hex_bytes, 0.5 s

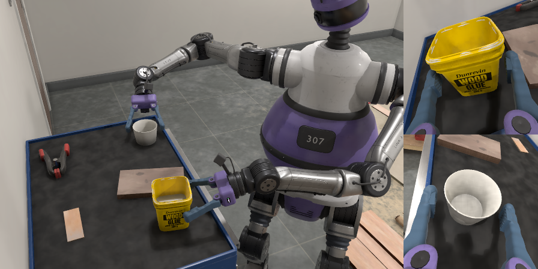R -191 686 1066, 11 46 -88, -99 0 -13, 100. L -39 664 689, -96 24 -17, -17 -1 99, 100. Camera 729, 0 56 83, 100 0 0

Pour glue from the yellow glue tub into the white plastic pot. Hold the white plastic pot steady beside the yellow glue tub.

8047FD8A88008008000008148038B1800800800000
